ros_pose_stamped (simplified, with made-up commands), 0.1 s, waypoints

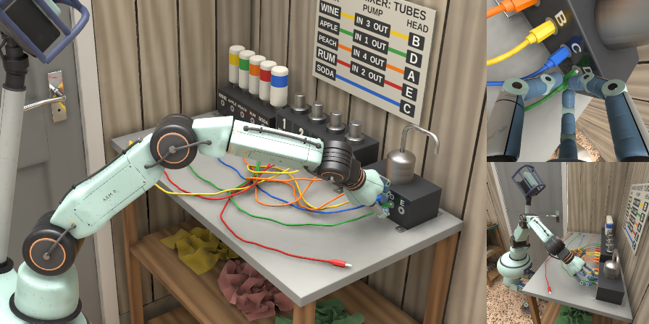R 687 -335 58, 71 4 -70, 38 -86 33, 13, tips 0 -16 146, 8 4 142, -15 9 147. Base. Camera -454 -1343 975, 51 71 -48, 82 -58 1
pose: {position: {x: 0.6869, y: -0.3349, z: 0.0582}, orientation: {x: 0.889, y: 0.248, z: 0.377, w: 0.081}}
gripper: {position: 0.0126}
thumb: {thumb_x: 0.0000, thumb_y: -0.0163, thumb_z: 0.1459}
index: {index_x: 0.0081, index_y: 0.0038, index_z: 0.1422}
middle: {middle_x: -0.0150, middle_y: 0.0095, middle_z: 0.1468}
base: {forward: 0.0000, left: 0.0000, turn_left: 0.000}

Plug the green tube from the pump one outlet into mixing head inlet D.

pose: {position: {x: 0.6808, y: -0.3352, z: 0.0578}, orientation: {x: 0.887, y: 0.242, z: 0.382, w: 0.089}}
gripper: {position: 0.0131}
thumb: {thumb_x: 0.0000, thumb_y: -0.0166, thumb_z: 0.1458}
index: {index_x: 0.0089, index_y: 0.0041, index_z: 0.1423}
middle: {middle_x: -0.0156, middle_y: 0.0098, middle_z: 0.1469}
base: {forward: -0.0002, left: 0.0003, turn_left: 0.000}
